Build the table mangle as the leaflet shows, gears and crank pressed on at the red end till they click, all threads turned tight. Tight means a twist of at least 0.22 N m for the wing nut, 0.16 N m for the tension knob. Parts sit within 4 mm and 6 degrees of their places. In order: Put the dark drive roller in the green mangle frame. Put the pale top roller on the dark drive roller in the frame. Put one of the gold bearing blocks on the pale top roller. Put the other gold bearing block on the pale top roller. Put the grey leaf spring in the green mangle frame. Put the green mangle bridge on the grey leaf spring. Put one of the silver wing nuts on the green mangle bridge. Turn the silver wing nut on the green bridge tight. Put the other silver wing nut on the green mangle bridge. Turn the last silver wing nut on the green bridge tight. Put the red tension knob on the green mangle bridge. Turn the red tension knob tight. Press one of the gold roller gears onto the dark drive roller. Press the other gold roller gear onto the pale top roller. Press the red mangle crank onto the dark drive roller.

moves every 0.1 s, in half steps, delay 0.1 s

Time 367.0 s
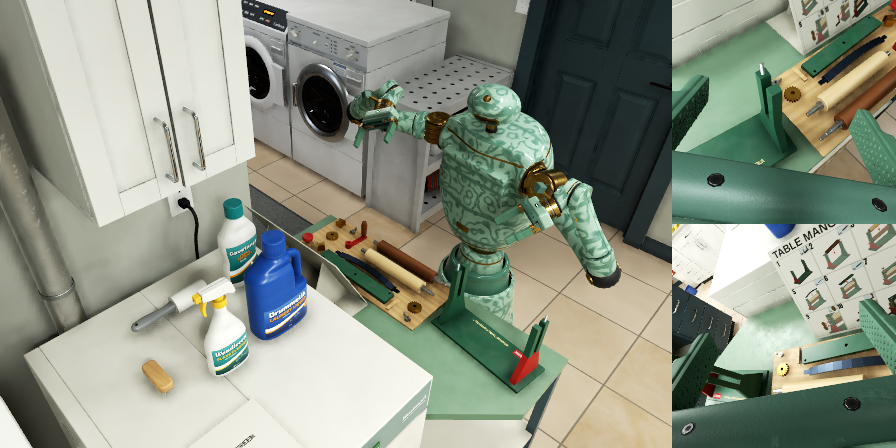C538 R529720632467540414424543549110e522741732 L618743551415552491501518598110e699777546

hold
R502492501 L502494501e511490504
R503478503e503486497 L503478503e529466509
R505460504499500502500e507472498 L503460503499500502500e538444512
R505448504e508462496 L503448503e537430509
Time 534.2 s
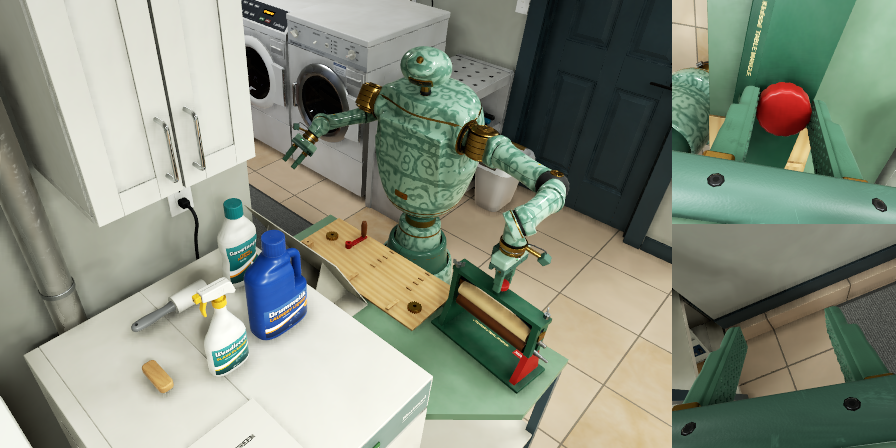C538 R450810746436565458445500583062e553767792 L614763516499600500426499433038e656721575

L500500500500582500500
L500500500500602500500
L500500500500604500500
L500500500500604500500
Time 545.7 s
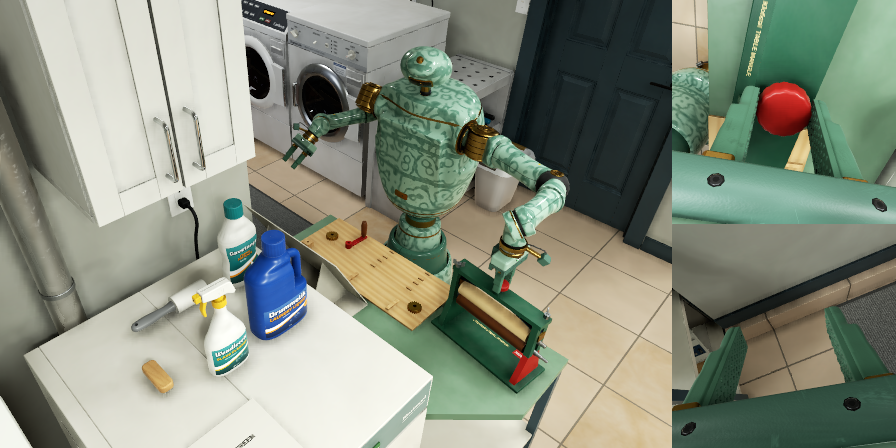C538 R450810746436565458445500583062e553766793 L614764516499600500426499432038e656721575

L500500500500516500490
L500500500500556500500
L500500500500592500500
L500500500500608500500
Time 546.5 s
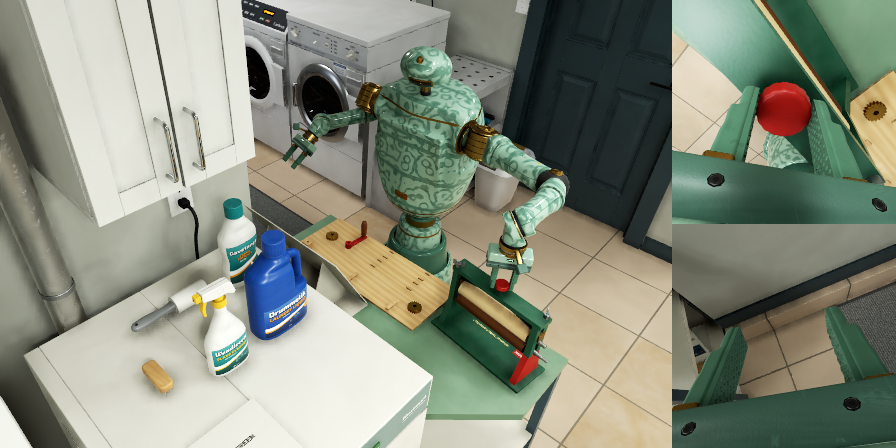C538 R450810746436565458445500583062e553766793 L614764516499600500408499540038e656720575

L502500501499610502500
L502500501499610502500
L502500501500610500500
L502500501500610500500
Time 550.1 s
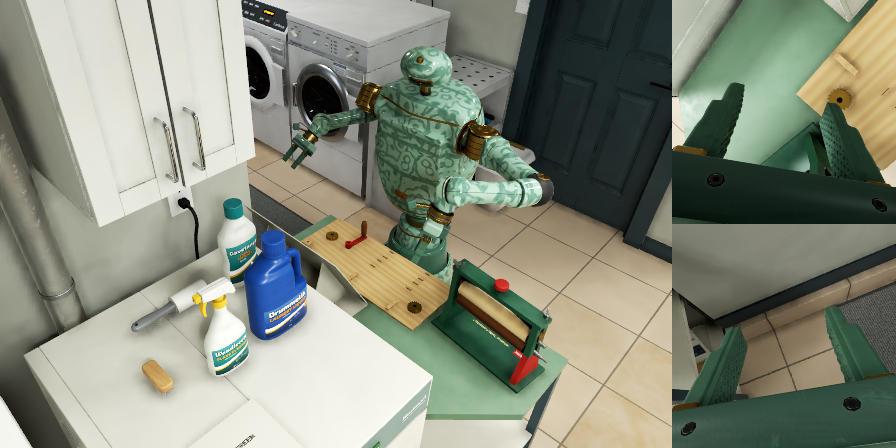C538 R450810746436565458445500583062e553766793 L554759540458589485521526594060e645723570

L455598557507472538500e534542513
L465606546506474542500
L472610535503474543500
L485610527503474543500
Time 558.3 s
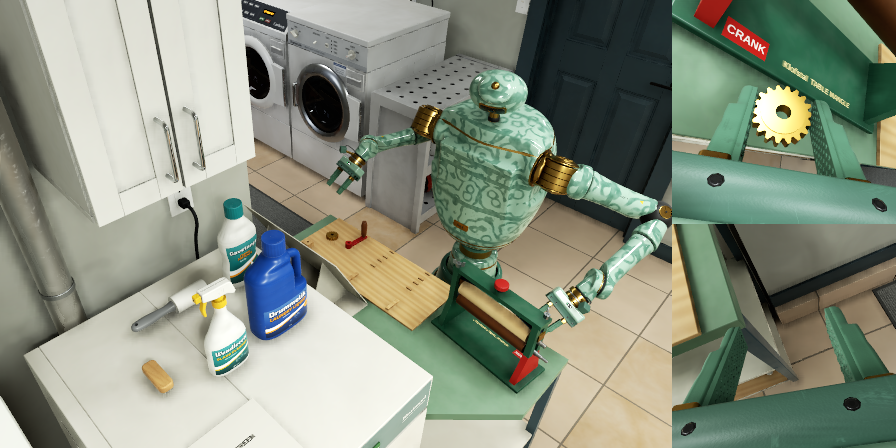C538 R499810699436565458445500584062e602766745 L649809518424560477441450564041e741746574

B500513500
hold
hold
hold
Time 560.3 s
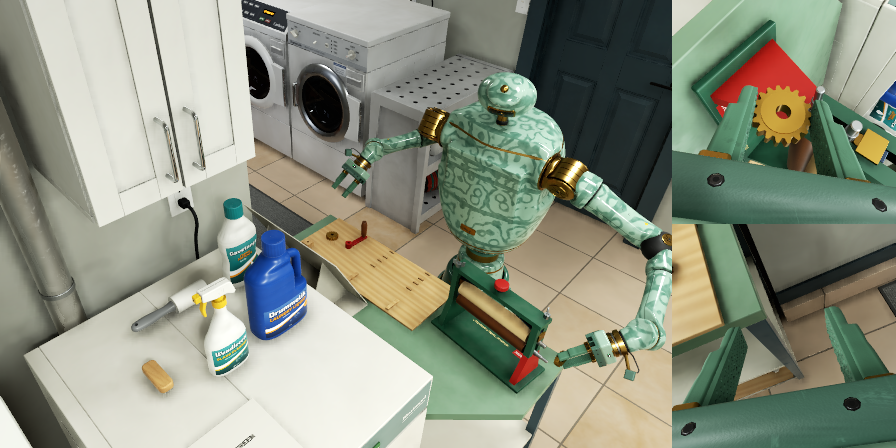C538 R503810695436565458445500583062e607766741 L652800479413549500452415478041e726751541

L468494469515492505500
L475498492510496503500
L484500505
hold
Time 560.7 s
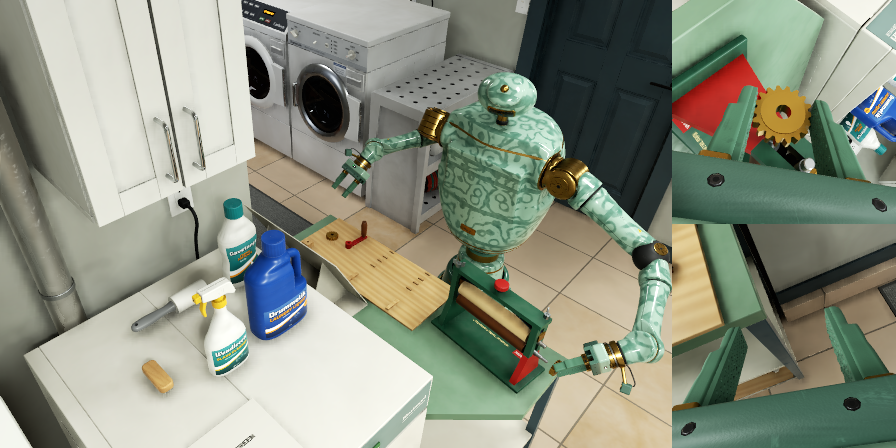C538 R503810695436565458445500583062e607766741 L646798473411546501456417466041e722754537

hold
hold
L499498502501500498500
L499500504504500495500
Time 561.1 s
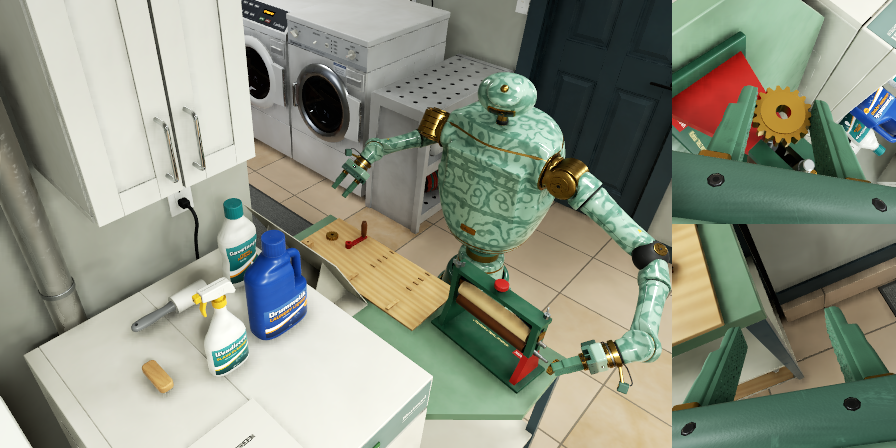C538 R503810695436565458445500583062e607766741 L645798474412547501456417466041e722753537

L499500504507500492500
L498500506510500486500
L498500508511500485500
L498500508514500483500
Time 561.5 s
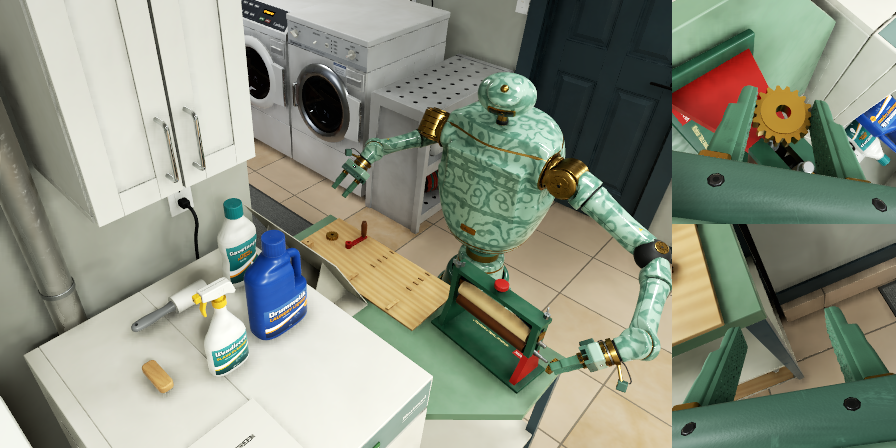C538 R503810695436565458445500583062e607766741 L645799475415553504450423461041e722751536

L498500508510500486500
L496498507507500490500
L495498509
L493498510
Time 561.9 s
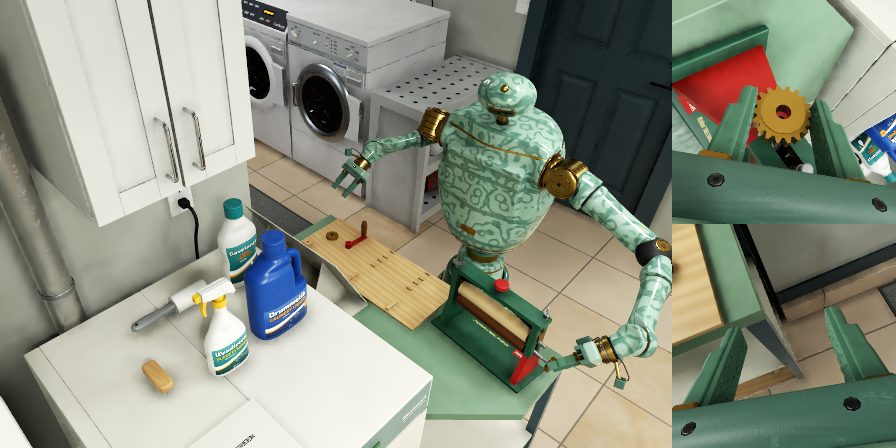C538 R503810695436565458445500583062e607766741 L644799477420560508443430456041e721748534

L493500510
L493500508
L495498509
L493498510
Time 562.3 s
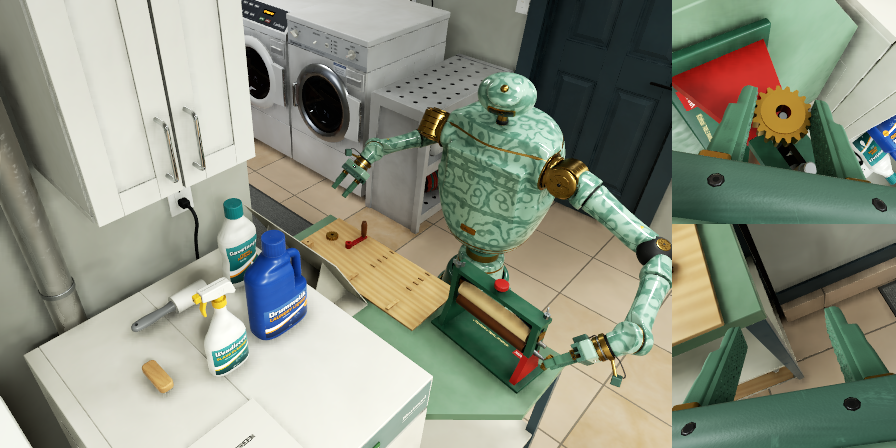C538 R503810695436565458445500583062e607766741 L642799478420560508443430456041e721748535

L493498510
L493498508
L493498508
L495500511
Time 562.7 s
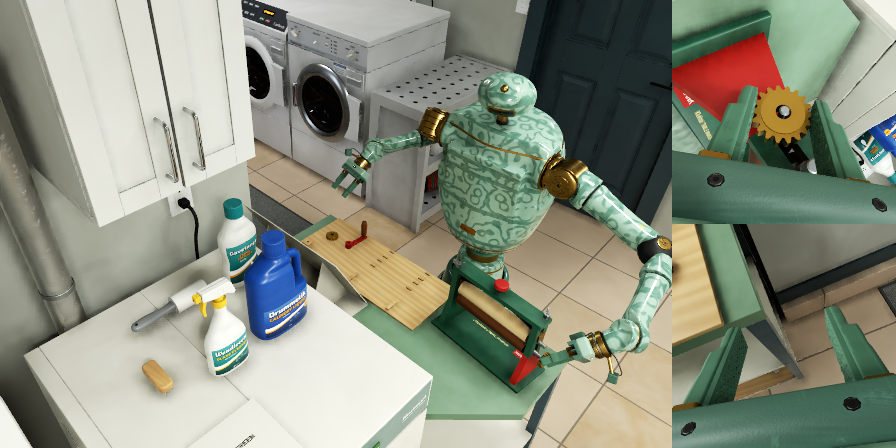C538 R503810695436565458445500583062e607766741 L641799480420560508443430456041e722747535

L495500511
L493500510
L491500514503502499500
L491500514
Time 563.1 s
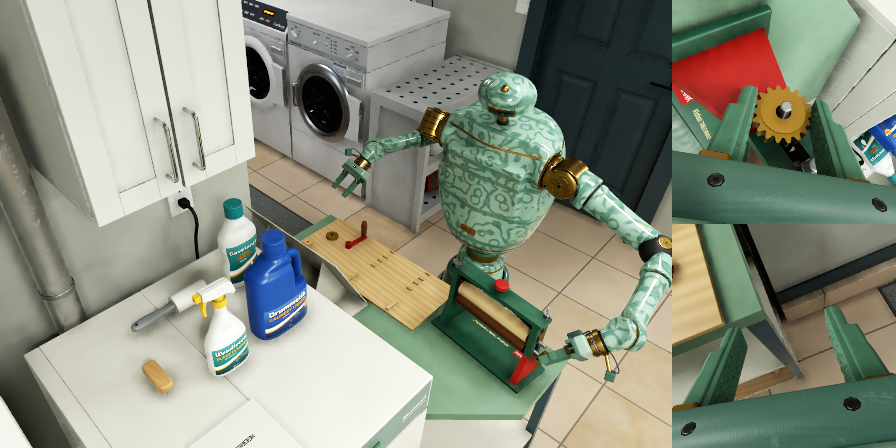C538 R503810695436565458445500583062e607766741 L639799482420560508443430456041e723746535

L495500511
L498500508
L498500508
hold
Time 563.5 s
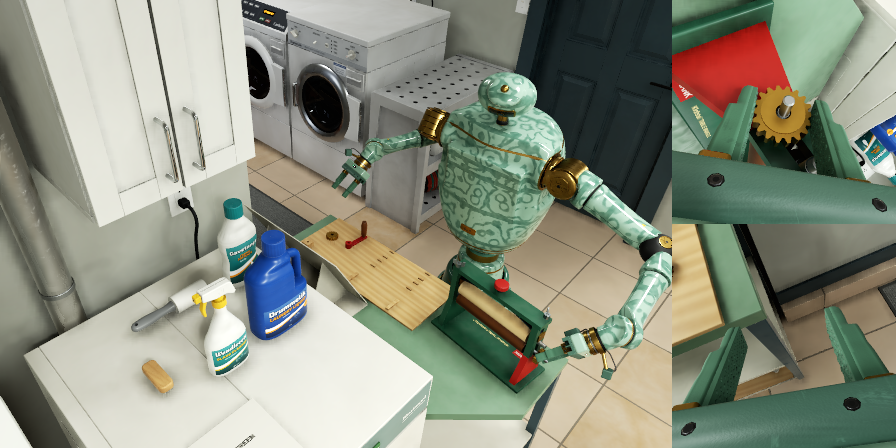C538 R503810694436565458445500583062e607766741 L639799483420560507443430456041e723746535

L499498502500500500500
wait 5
L499500502
L498500506502502501500
L493502510
L490502514
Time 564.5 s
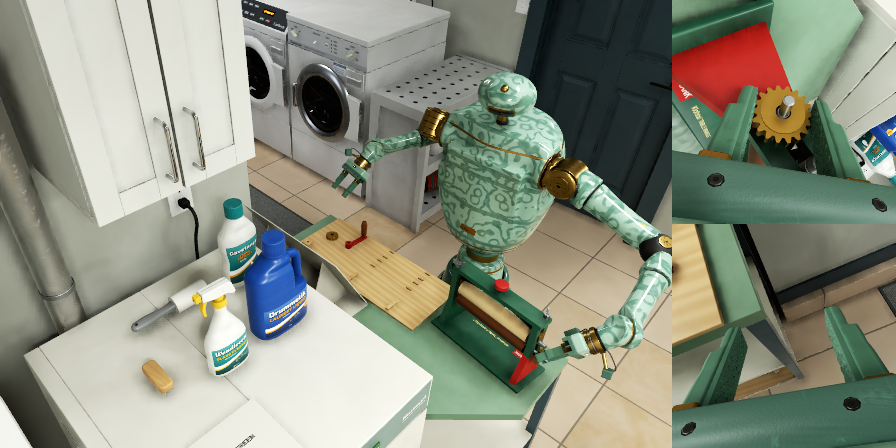C538 R503810695436565458445500583062e607766741 L639799483420560507443430456041e723746535

L490502514500502500500
L489504515
L486504517
hold
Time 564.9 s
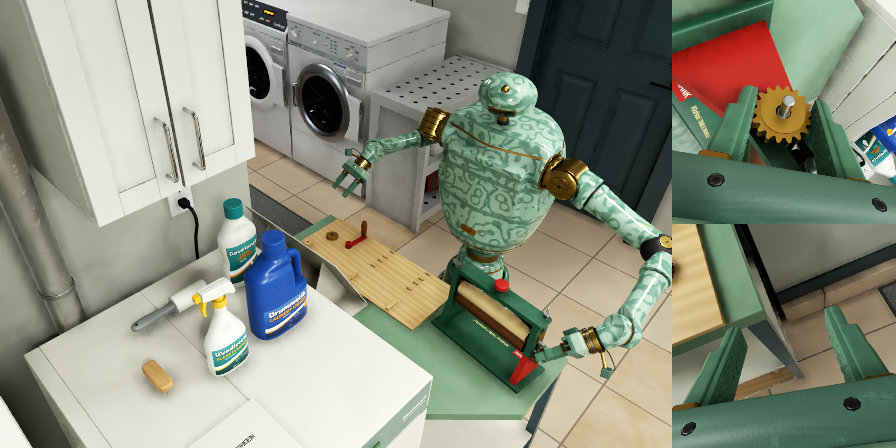C538 R503810694436565458445500583062e607766741 L638799483420560507444430456041e724746536

L488504517
L486504519
hold
L486504517
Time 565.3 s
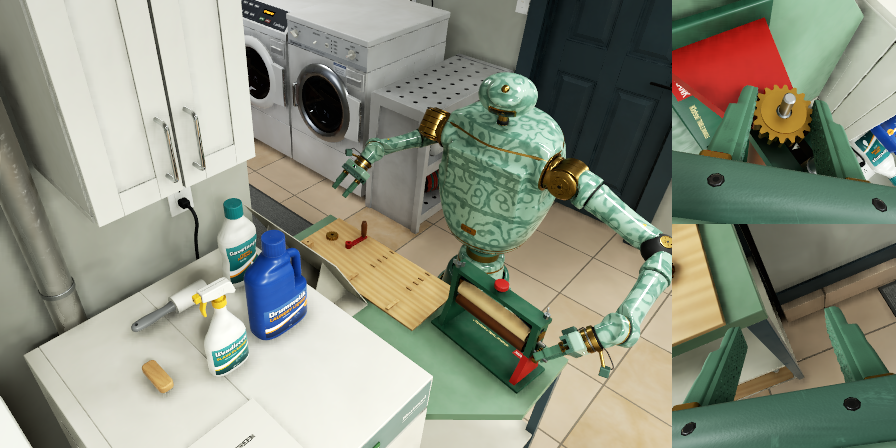C538 R503810694436565458445500583062e607766741 L637799484420560507444430456040e724746536

hold
L484504518
L483504520
hold
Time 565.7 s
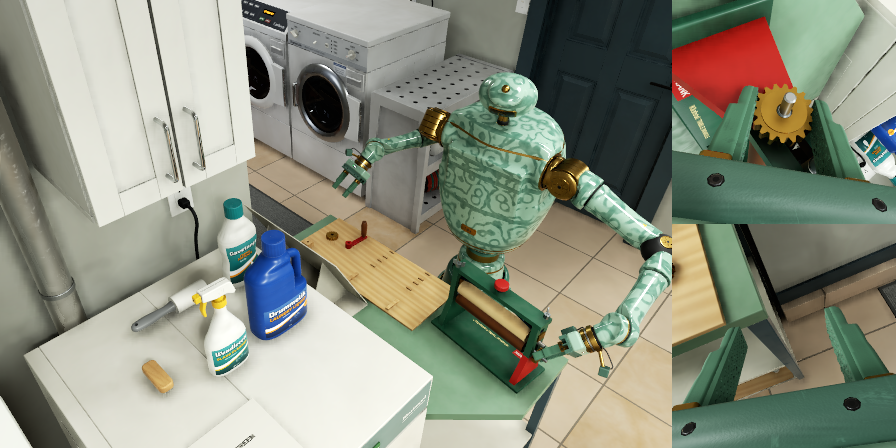C538 R504810694436565458445500583062e607766741 L637799484420560506444430456040e724746536

hold
L495502511
L503500503
L506500500
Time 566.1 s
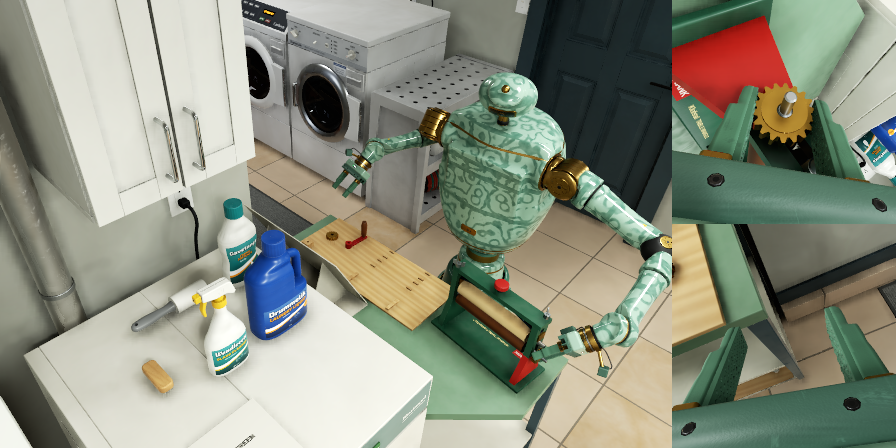C538 R503810695436565458445500584062e607766741 L637799484420560507443430456040e723746535

L508498496
hold
hold
hold
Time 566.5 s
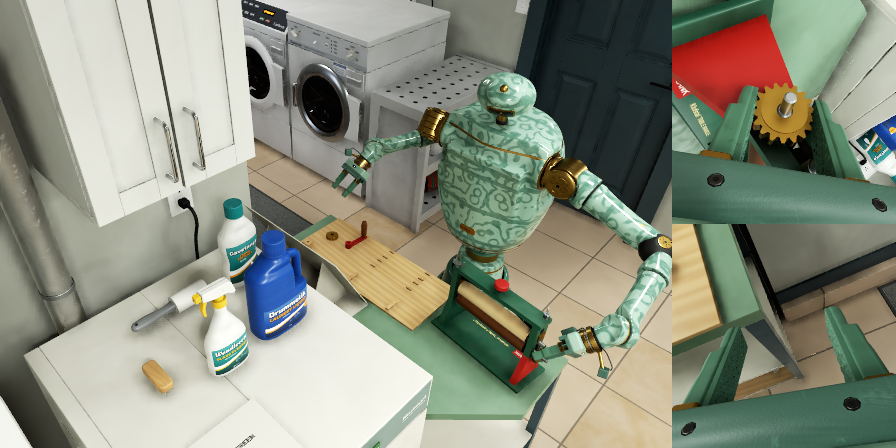C538 R503810695436565458445500584062e607766741 L637799484420560508443430456040e723746535

L502498501500500500500 B500500500
hold
hold
hold
L500498500
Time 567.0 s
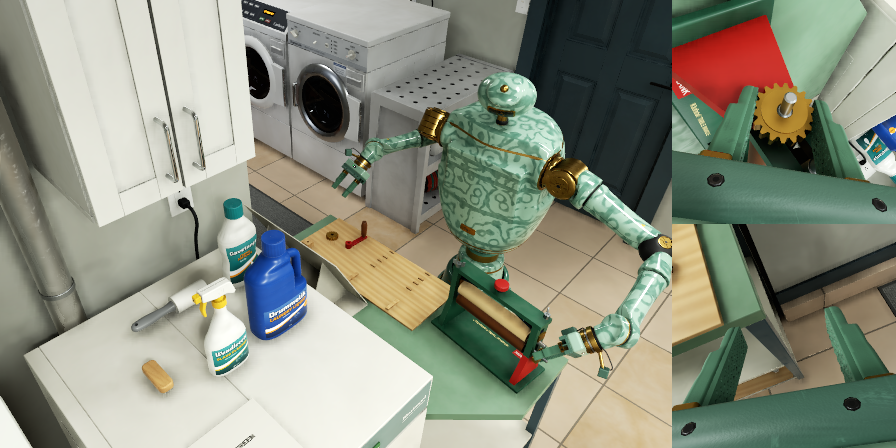C538 R503810695436565458445500584062e607766741 L637799484420560508443430456040e723746535

hold
hold
hold
L502498501500500500515
hold
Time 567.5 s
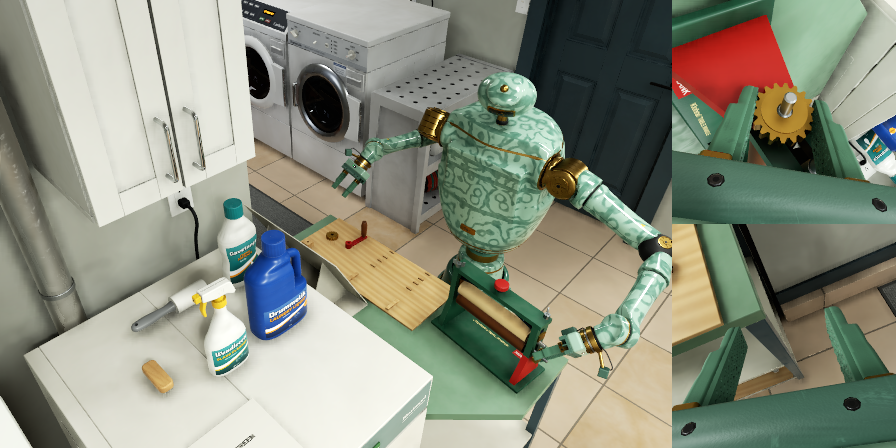C538 R503810695436565458445500584062e607766741 L637799484420560508443431456040e723746535

hold
L499500502
hold
L508498496
L519494487
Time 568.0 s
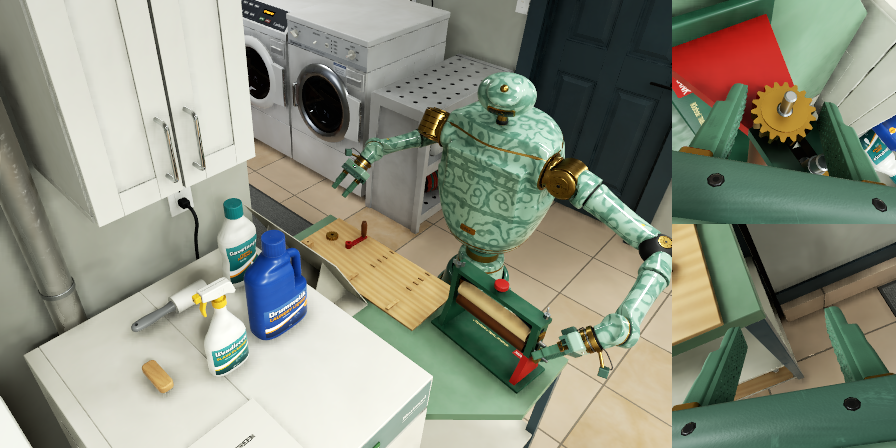C538 R503810695436565458445500584062e607766741 L637799484420560508443431456055e723746535

L535490482497502501500
L550488482494504505500
L566490491489508509500
L577494501483514516503e527486521
